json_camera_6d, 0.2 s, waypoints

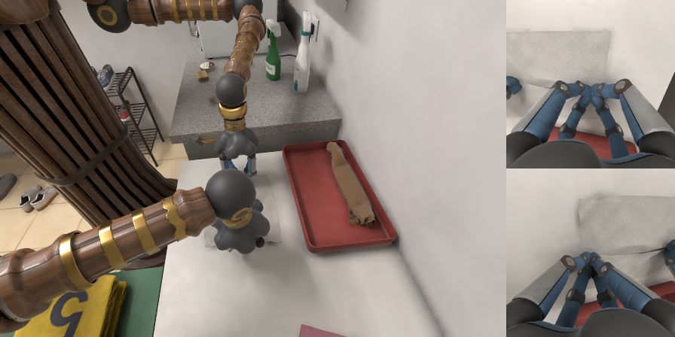R -25 180 619, 4 49 87, 67 -66 34, 2, tips 0 -11 182, 8 -1 183, 1 10 184, -7 0 182. L -40 32 759, 6 83 56, -73 -35 59, 4, tips 0 14 176, 10 1 174, 0 -10 174, -12 -1 175. Base. Camera 1419, -5 -68 -74
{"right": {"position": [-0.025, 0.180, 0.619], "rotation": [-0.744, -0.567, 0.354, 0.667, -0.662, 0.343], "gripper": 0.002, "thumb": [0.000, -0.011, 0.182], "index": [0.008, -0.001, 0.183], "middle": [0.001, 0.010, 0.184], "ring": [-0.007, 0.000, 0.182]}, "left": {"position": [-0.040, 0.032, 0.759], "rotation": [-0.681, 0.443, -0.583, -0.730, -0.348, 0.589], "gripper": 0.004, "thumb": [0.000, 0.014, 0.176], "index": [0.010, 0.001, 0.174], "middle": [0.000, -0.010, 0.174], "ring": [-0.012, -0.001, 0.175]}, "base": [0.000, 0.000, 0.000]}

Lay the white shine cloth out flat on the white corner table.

{"right": {"position": [-0.025, 0.180, 0.619], "rotation": [-0.744, -0.568, 0.351, 0.667, -0.662, 0.343], "gripper": 0.000, "thumb": [0.000, 0.018, 0.164], "index": [-0.031, 0.000, 0.157], "middle": [0.000, -0.031, 0.157], "ring": [0.031, 0.000, 0.158]}, "left": {"position": [-0.040, 0.030, 0.757], "rotation": [-0.681, 0.443, -0.583, -0.730, -0.348, 0.589], "gripper": 0.000, "thumb": [0.000, 0.011, 0.174], "index": [0.006, 0.000, 0.172], "middle": [0.000, -0.005, 0.172], "ring": [-0.005, 0.000, 0.171]}, "base": [0.000, 0.000, 0.000]}
